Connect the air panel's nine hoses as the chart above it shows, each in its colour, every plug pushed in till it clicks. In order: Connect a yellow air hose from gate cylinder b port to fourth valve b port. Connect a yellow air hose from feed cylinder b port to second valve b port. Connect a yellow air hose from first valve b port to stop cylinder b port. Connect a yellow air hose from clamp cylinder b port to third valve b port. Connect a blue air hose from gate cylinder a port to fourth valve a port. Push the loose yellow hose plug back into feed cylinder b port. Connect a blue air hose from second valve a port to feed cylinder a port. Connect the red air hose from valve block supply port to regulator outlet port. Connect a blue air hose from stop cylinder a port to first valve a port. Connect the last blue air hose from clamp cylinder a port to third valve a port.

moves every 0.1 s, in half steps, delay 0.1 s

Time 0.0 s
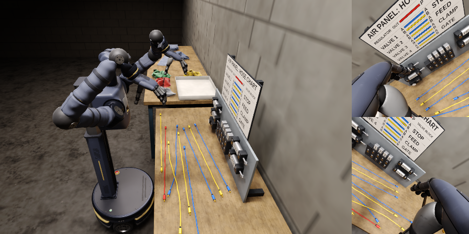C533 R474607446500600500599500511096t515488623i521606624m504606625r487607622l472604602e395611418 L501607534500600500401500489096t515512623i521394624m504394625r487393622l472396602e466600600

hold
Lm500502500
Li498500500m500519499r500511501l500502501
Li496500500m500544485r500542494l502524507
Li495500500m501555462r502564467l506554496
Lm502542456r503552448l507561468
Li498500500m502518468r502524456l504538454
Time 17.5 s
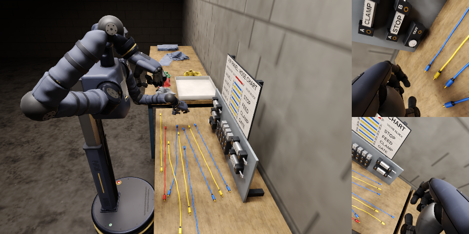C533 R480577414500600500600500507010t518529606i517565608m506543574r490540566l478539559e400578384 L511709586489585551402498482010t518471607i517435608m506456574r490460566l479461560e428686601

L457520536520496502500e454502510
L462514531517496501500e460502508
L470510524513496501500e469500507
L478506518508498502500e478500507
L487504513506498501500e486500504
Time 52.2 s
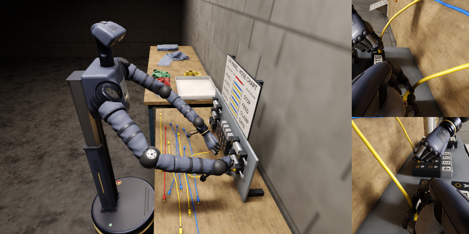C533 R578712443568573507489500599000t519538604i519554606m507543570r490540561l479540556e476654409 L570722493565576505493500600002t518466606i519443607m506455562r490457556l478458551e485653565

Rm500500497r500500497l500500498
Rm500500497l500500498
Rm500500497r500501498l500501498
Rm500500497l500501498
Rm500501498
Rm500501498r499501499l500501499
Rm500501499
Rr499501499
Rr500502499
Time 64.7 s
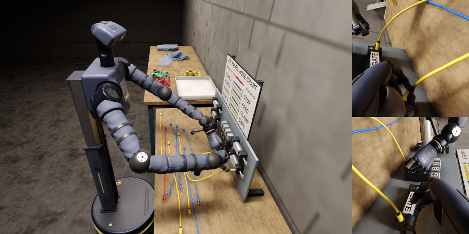C533 R570701442568573507489500599010t518529606i518565608m506543574r490541565l479539560e468648397 L572724493553585503495500600002t518465606i518442608m506455562r490457556l478458551e485651553

hold
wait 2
R500498500e501504497 L500498500e505506511
Re500510496 Le509512525
Re500516493 Le512516530
Re499518491 L501498502e512516530
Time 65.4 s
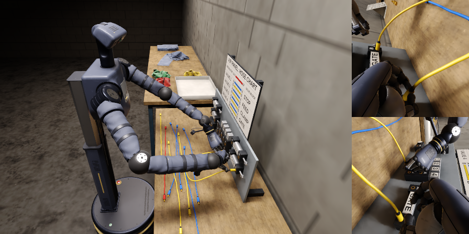C533 R570701442568573507489500599010t518529606i518565608m506543574r490541566l479539560e467650396 L572724493553585503495500600002t518465606i518442608m506455562r490457556l478458551e487653557

Re499518491 Le511518529
Re500516493 Le509514522
R498502501e501512494 L498500501e507510515
Re501506497 Le504506507
hold
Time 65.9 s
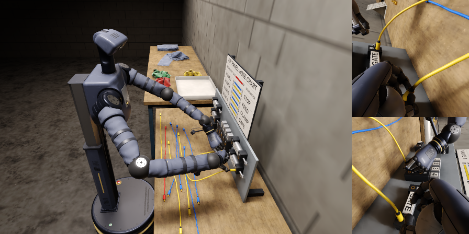C533 R570701442568573507489500599010t518529606i518565608m506543574r490541566l479539560e467654394 L572724493553585503495500600002t518465606i518442608m506455562r490457556l478458551e489656562

R500498500
hold
hold
hold
hold
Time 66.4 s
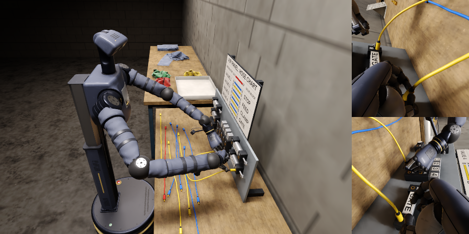C533 R570701442568573507489500599010t518529606i518565608m506543574r490541566l479539560e467654394 L572724494553585503495500600002t518465606i518442608m507455562r490457556l478458551e489656563

L498500501
L501500502
L506500501
L507500500
L507500500
L507498500
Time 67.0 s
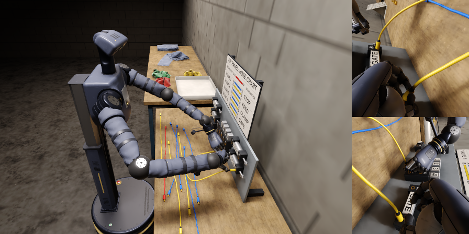C533 R570701442568573507489500599010t518529606i518565608m506543574r490541566l479539560e467654394 L573724494553585503495500600002t518465606i518442608m506455562r490457556l478458551e489657561

L507498500
L507496500
L506494501
L506492501
L506494501t501487494i503513491
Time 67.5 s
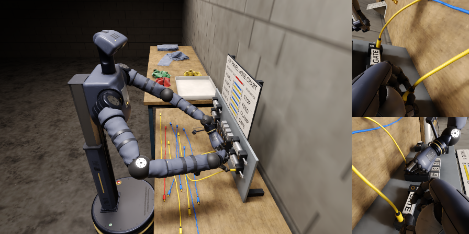C533 R570701442568573507489500599010t518529606i518565608m506543574r490541566l479539560e467654394 L575723494553585503495500600002t518465606i518442608m506455562r490457556l478458551e489656559

Lt501485493i504515490
L504496502t501483491i504517488
Lt501481489i504519486
Lt502478487i505521484
L504496502499500498500i505521483
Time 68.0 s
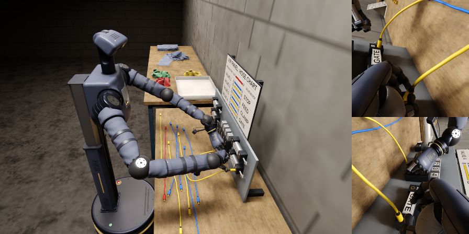C533 R570701442568573507489500599010t518529606i518565608m506543574r490541566l479539560e467654394 L575723494553585503495500600002t518465606i519442608m506455562r490457556l478458551e489656559

L509498504500500488500t502478486
L516498507501500478500
L519496507502500473500
L520494509502498473500
L519494507500498481500
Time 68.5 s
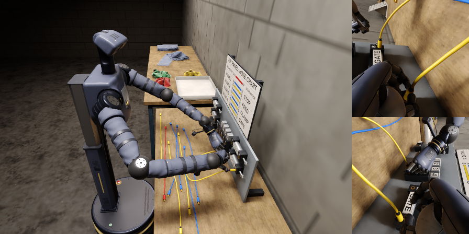C533 R569701442568573507489500599010t518529606i518565608m506543574r490541566l479539560e467654394 L577722494565576503496499600002t520465606i519442608m506455562r490457556l478458551e488658563

L517494508
hold
hold
hold
L500496507t499488495i502512493
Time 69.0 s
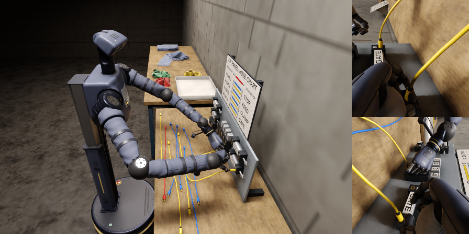C533 R570701442568573507489500599010t518529606i518565608m506543574r490541566l479539560e467654394 L578722494569573503496500600002t520465605i519442608m506455562r490457556l478458551e488658563

L487498506t500501500i500501500e507488526
L476500503t500502500i500499500e507490533
L468500501500500500500e501500532
L474500500t501501499
Lt500499500i500499499m500500501r500500501l500500501
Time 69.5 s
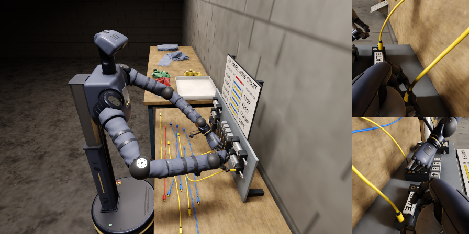C533 R570701442568573507489500599010t518529606i518565608m506543574r490541566l479539560e467654394 L573722494569572504495500600004t520467606i519441608m506455562r490457556l478458551e489657570

Lt499499500m500501505r500501502l500502504
Lt498500501m500502507r500502506l500501503
Lm500502508r500501504l501502505
Lm500500506l500500503
L497498502t499500500i499499500m500500504r500500502l500500503
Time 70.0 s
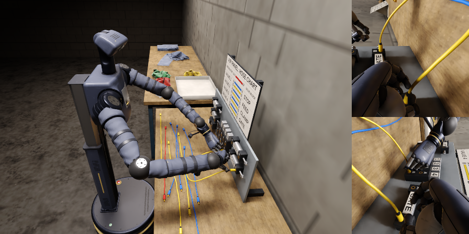C533 R570701442568573507489500599010t518529606i518565608m506543574r490541566l479539560e467654394 L573722494569572504495500600003t518467606i519440607m507457571r490459561l479460555e488658570

L496496500l500500502
Lm500500502r500500502
Lr500500502l500500501
Ll500500501
Lr500500502
Lt500495500i501505500r500501502l501501501
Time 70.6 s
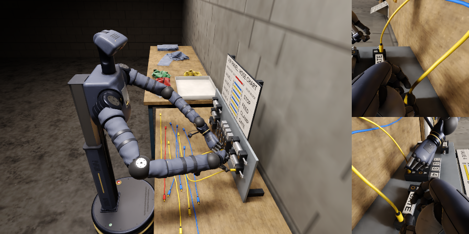C533 R570701442568573507489500599010t518529606i518565608m506543574r490541566l479539560e467654394 L572722494569572504495500600004t518467606i518439608m507457574r490459565l478460559e488658571

L503500501
L506500501t500496500
Li500505500
L504500500t500500498i500503498
L508500502t501491494i502511494m500500497r500500497l500500498
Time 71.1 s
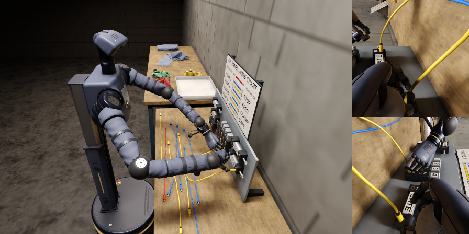C533 R570701442568573507489500599010t518529606i518565608m506543574r490541566l479539560e467654394 L573722494569572504495500600000t518464606i518444608m507457574r490460566l479461559e489657570

L513500506t502482488i504518487
L519498507t503478486i505521485m500500497l501500497
L522498510m500500497r500500497
L520500509m500500497l501499497
Lm500500497r500500497
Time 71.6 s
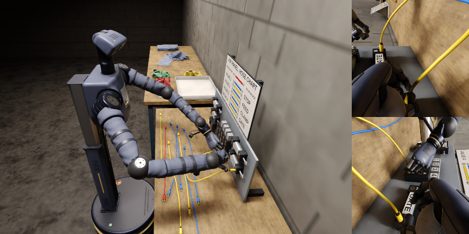C533 R569701442569572507489500599010t518529606i518565608m506543574r490541566l479539560e467654394 L574722494569572503496500600000t520464606i519445607m507456569r491460562l479461556e489656567

L519500512i504520486m500500497r500500497l500500498
Lm500500497l500500498
Lm500500497r499499497l500500498
hold
L511498510t499480487i503517489r500500499
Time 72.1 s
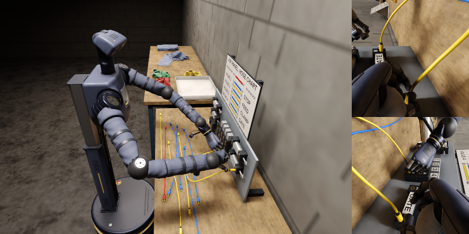C533 R569701442569572507489500599010t518529606i518565608m506543574r490541566l479539560e467654394 L574722493569572503496500600000t521464606i519445606m507456565r490459558l479460552e489656567

L502496503500500500500t498490494i501507496m500500503r500500502l500500502
R496502500 L491488501t497503499i499495500m500500506r500501506l500501506
R477498498 L478474499t497508502i498490502m499499508l500501505
R457494492500504500500 L465456496t497509502i498490501m499500506
R442494487500512500500 L456442497t499506501r500500502l500500502
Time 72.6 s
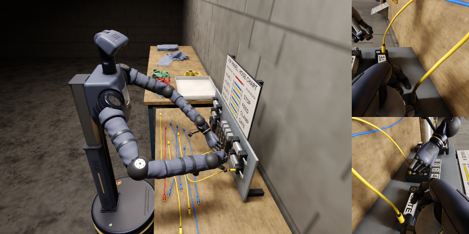C533 R566701441568573507490500600010t518529606i518565608m506543574r490541566l479539560e463652391 L570717493569573503496500600008t518470607i518437607m506456573r490460563l479461558e489656574

R439502482501522502500 L446448503i500498500r500500502
R442510479501532502500 L436470511500496500500m500500501e484514557
R448514478501536502500 L432492524501488502500i500501500r500499502l501500501
R453514478501534502500 L439500534499478503500
R456514478501534502500 L446500541498472501500
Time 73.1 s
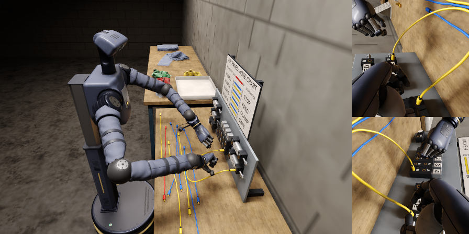C533 R551703434567574488518500598010t518529606i518565608m506543574r490541566l479539560e450643380 L554710498568573509487500599011t518471606i518435608m506457574r490460566l479461559e484662588

R461516479503534501500 L449502543500470500500
R467516481503532501500 L451506547500468500500
R470518479501534502500 L453508553498466501500
R471518476501536502500 L454510559498464501500
R472520478500536500500 L455512561500462500500
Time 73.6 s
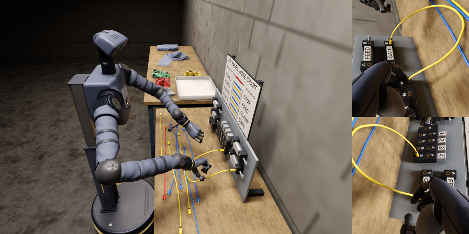C533 R541708428559575470547499588010t518529606i518565608m506543574r490541566l479539560e441644378 L540711512562574527458502591011t518471606i517435608m506457574r490459566l479461560e472673596

R473520476500534500500e472530504 L458512561501462502500
R476520477500534500500 L460514560501462502500
R476522477500534500500 L463516561501462502500
R477522479500534500500 L463518561501462502500
R478522480501532502500 L464518563499462503500e471518514
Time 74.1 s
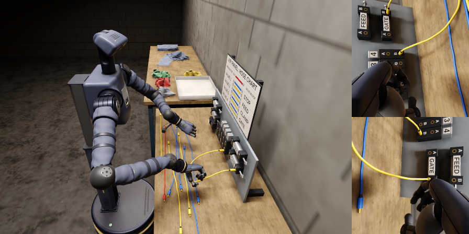C533 R534714421547575453572498569010t518529606i518565608m506543574r490541566l479539560e435652380 L529714529548575546429502571011t518471606i517435608m506457574r490459566l479461560e462681600

R481522481501532502500 L465518562498462501500e472514513
R481524481500530500500 L467520561501462502500
R481526481500530500500 L469522560501462502500
R481526481501530502500 L471522559501462502500
R484526482499530503500 L472522560501462502500
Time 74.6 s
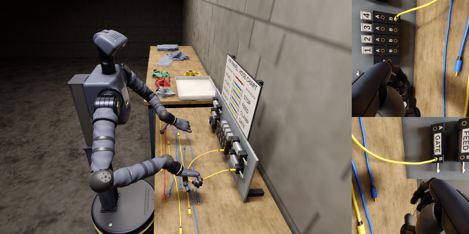C533 R528720416531576443589498546010t518529606i518565608m506543574r490541566l479539560e431661383 L520720546528576559409501542011t518471606i517435608m506457574r490459566l479461560e454685603

R485526483498530501500 L473524559498464501500
R485530483500530500500 L474526556498464501500
R485532483501530502500 L476528555501462502500e480510503
R486534485501530502500 L476534553501462502500e484510501
R490536487500528500500 L479538549500464500500
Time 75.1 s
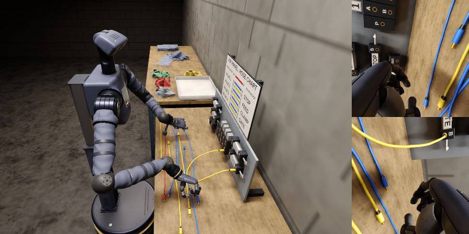C533 R523728411513577437598499520010t518529606i518565608m506543574r490541566l479539560e430671390 L512727562506576564400501508011t518471606i517435608m506457574r490459566l479461560e447688605

R492538491500522500500 L484542538498472501500
R494536494498514501500 L490540525499480503500
R498524497498506501500 L494526513501490502500
hold
R500500500
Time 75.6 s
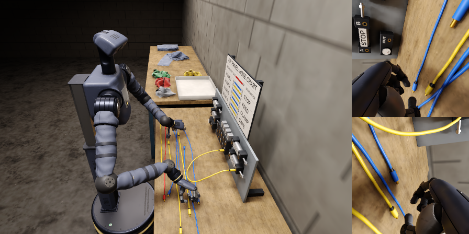C533 R522736409505577436600500508010t518529606i518565608m506543574r490541566l479539560e430677394 L509735568495577564400500492011t518471606i517435608m506457574r490459566l479461560e444690604

hold
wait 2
R501500502 L502500499
R503500501
L502500499
hold
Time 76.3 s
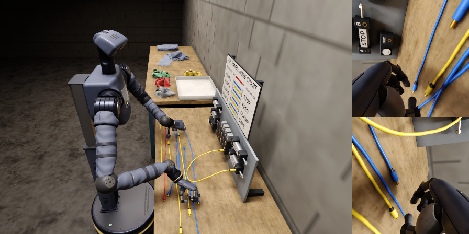C533 R522736409506577436600500508010t518529606i518565608m506543574r490541566l479539560e430677394 L509735568495577564400500493011t518471606i517435608m506457574r490459566l479461560e444690604

hold
hold
R499522484497502499500t500502499i500498499 L500526500503500501500t500498499i500502499
R501544471494504499500t500506498i501494498m500500498r500500499l500501498 L502550499507500500500t500493498i501506498m500500498r500500498l500500498
R499552475494504501500t500502499i500498499m501500500r500499500l500500499e504514514 L502552499507500500500t500497499i500503499m501500500r500500499l500500499
R500546486496504500500t501506498i501494498m500500498r500500498l500500498e505514516 L504540500504500500500t501493498i501507498m500500498r500500498l500499498
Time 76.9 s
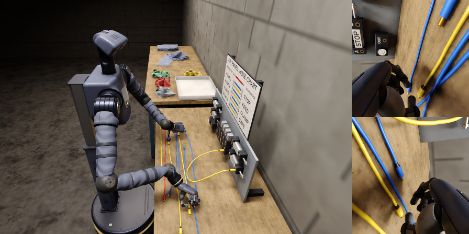C533 R522743405504575433600500506005t518533605i518562606m506543573r490540565l479539558e430679396 L509743568495574567400500493005t518467605i518438606m506457573r490460565l479461558e444692600

R501536494497502499500t500499501i500499501m500500501r500500501l500500501 L508524502t500501500i500501500m500500501r500500501l500500501
R499526498497502499500t501503499i501495499m500500499r500500499l500500499 L511512503t501497499i501505499m500500498r500500499l500500499
R498512501t499497502i499503502m500500502r500500502l500500502 L510510501500500500500t499504502i499496502m500500502r500500501l500500502
Rt499497502i499504502l500500501 L504514500l500500501
Ri499505502 L502512499t499504502
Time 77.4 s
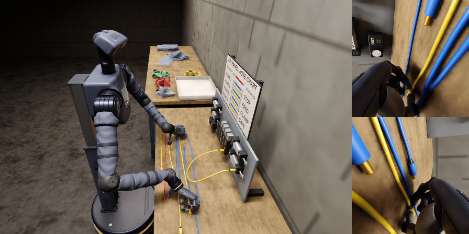C533 R522748404504573432600499504004t517532606i518561607m506543574r490540566l479539559e431682399 L511747568495573568400500493005t517467606i518438607m506457574r490460565l479461559e445692598

Rt500497501
Ri499504502
Ri499504502 Lt502502501
Rt501500501i500501502 Lt501501501i500501500
Rt501504500i500496501 Lt501496500i500505500
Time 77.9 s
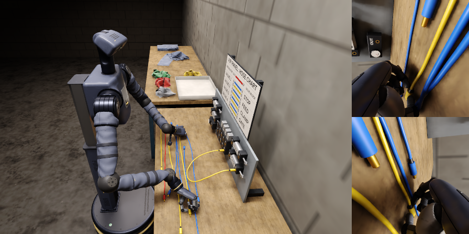C533 R522748404504573432600499504007t517530606i518562607m506543574r490540566l479539560e431682399 L512748568495574568400500493006t516469606i518438608m506457574r490460566l479461559e445693598

hold
Rt501505500i501495500 Lt501496500i501505500
R499508498t500502500i501494500 Lt501498500i500501500
Rt501505497i501494497m500500499r500500499l500500499 Lt502491495i502509495m500499498r500500499l500500499
Rt502514492i503485491m500500497r500500497l500500497 Lt503482489i503517489m500500497r500500497l501500497
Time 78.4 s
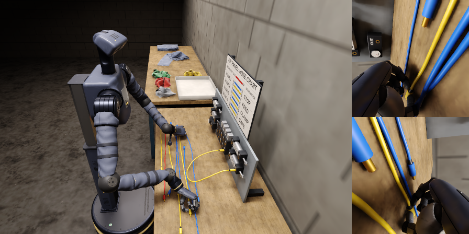C533 R523747404504573432600499505002t517534607i518559609m506543574r490540566l478539559e431682399 L512748568495574568400500493002t516466606i518441608m506457574r490460566l478461559e445693598

Rt503522485i505479484l501500497 Lt504478486i505521485m500500497
Rt503523485i505478484m500500497r500500497 Lm500500497r500500497
Rm500500497r500500497l501501498 Li504522485m500500497r500500497l501500498
R496506498m500500497l501501498 L500502500t504478486m500500497l501500498
R496500498m500500497r500500497l500500498 L500496500m500500497r500500497l500500498
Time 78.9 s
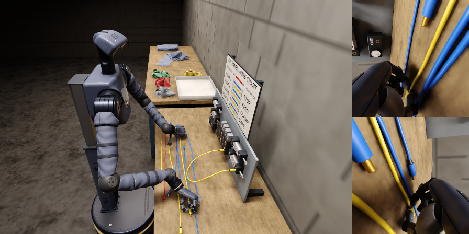C533 R523747404504573432600499505001t518535606i518559608m506543569r490540561l479540555e431682399 L512747568495574568400500493002t516465606i518441608m506457569r491460561l479461555e444693598

R496490498i505477484m500500497r500500497l500500498 L498486501t504477485m500500497r500500497l500500498
R496476500 L499472498t504479487i505521486m500500497l500500498
R498462504m500500497r500501497l500501498 L501460494t503483490i504517489m500500497r500499497l500499498
R499468506t502518488i504481487m500500497l500501498 L501468494t502488493i502513492m500500497l500499498e512492504
Rt501514492i503485491r500501497l500501498 Lt502489494i503512493
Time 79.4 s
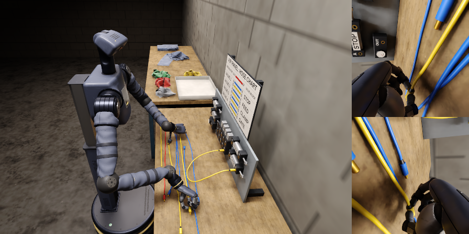C533 R522741405503573432600500504001t518535607i518559609m506543565r491541557l479541552e430680397 L512741567495573568400500493002t517466607i518441609m506456564r491459557l479460552e446691599

Rt501511494i502488493m500501497l500501498 L500498500m500499498r499499499l500499499
Rm500501498r499501499
Rm500501499r499502499
Li498511493m500499500r500498499l500499500
hold
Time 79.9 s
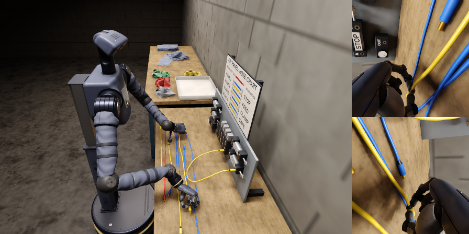C533 R522741405503573432600500504002t518535607i518559609m506544562r490543555l478542550e431679397 L512741567495573568400500493002t517465606i522442609m506455562r490458556l478459551e446691600

R500508500 L500508500
R502522499 L499524503
R501530497 L498532504
R501528497501500497500 L498528504
R500520500 L498518501499502498500
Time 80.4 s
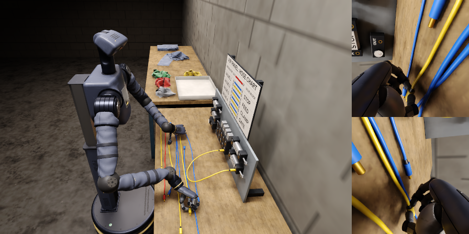C533 R522746404504573432600499504002t518535607i518559609m506545562r490543555l478542550e431682399 L511746568495573568400500493003t517466607i518442608m506455563r490457556l478458551e445692599

hold
Rt501513493i503486492 L500502500
Rt501515491i503484490
Rt502517490i504482489
Rt502517489m500500501r500500501l500500501 L500500500r500500501
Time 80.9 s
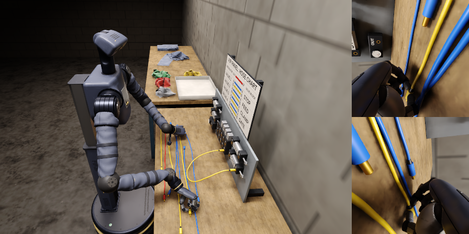C533 R522747404504573432600498504002t518535607i519558609m506545562r490543555l478542550e430682399 L511747568496574568400500493002t517466607i518442608m506455563r490457556l478458551e444692599

Rt501510494i502490493m500500504r500499502l500500503 Lt501494497i501505496m500501504r500500503l500501501
Rt500500499i500501497m500499509r500498505l501498507 Lt500501500i500497499m500500507r500504505l501502505
Rt500495500i499506499m500500508r500498506l501498505 Lt500505500i499493500m500501509r500503508l501502507
Rt500493501i499507500m500500506l500499503 Lt500506500i499493500m500499505
Rt500494501i499507501m500499503l500500502 Lt500506500i499495500m500500502r500500504l500501504
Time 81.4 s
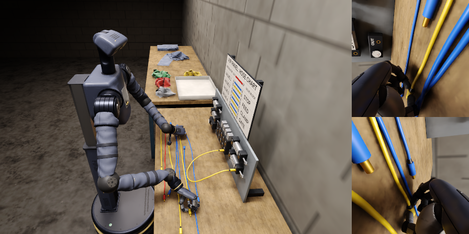C533 R522747404504574432600498504007t518531607i518563607m507544571r490541562l478540556e430682399 L511747568496574568400501493008t517469606i518436608m506456571r490460564l479460558e444692599

Rt500497500m500500502r500500502 Li500498500m500500502r500500502l500500502
Ri499503500m500500502r500500502 Lt500503501r500500502l500500501
R500496500r500500502l500500502 L500496500i500501500
R503482501501500502500r500500502 L497482499498500501500t501501501m500501502
R504468502504500502500t500501500i500500501r500500502 L494466499496498500500t501499500
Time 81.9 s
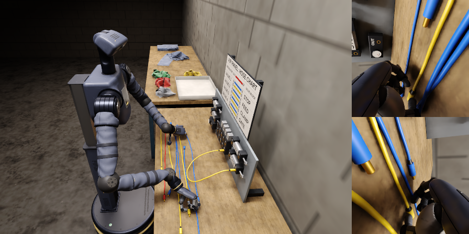C533 R522746405504574433600499505012t518528607i517567608m507544574r490540564l478540559e430681399 L511745568496574567400500493013t517474607i517435608m506456573r490460566l479461559e444692599

R500456504506500501500i500498500l501499501 L493458497494498499500t500498500
R498454504506500501500 L492456495496500500500t500498499
R498460504504500500500e502478480 L494462494496500500500
R498472504503500501500i500499500 L497472495
R499486503
